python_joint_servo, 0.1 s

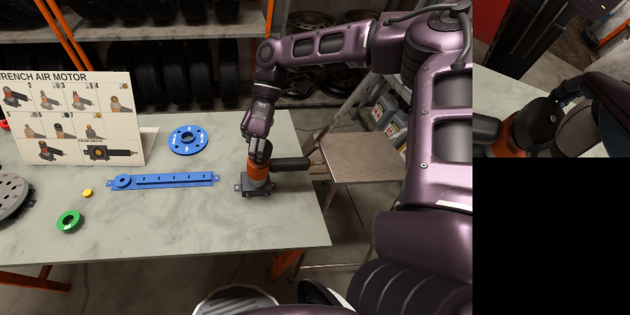R joints 115 41 -130 90 146 -81 -115, 427 -170 196, 0 0 -100, -81 59 0, 52, tips 13 7 105, 20 72 106, 5 71 105, -8 34 48, -18 34 44. Torso joints 719. Base. Camera 123 -23 583, 59 -17 -79, -28 -96 0
arm.servo_j([1.999, 0.713, -2.277, 1.571, 2.547, -1.409, -2.014])
arm.gripper.move(0.052)
arm.move_thumb(0.013, 0.007, 0.105)
arm.move_index(0.020, 0.072, 0.106)
arm.move_middle(0.005, 0.071, 0.105)
arm.move_ring(-0.008, 0.034, 0.048)
arm.move_little(-0.018, 0.034, 0.044)
torso.move(0.719)
base.move(0.000, 0.000, 0.000)

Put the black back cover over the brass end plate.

arm.servo_j([1.989, 0.709, -2.278, 1.571, 2.541, -1.403, -2.012])
arm.gripper.move(0.037)
arm.move_thumb(0.014, 0.026, 0.103)
arm.move_index(0.019, 0.062, 0.105)
arm.move_middle(0.005, 0.062, 0.104)
arm.move_ring(-0.008, 0.034, 0.047)
arm.move_little(-0.017, 0.034, 0.044)
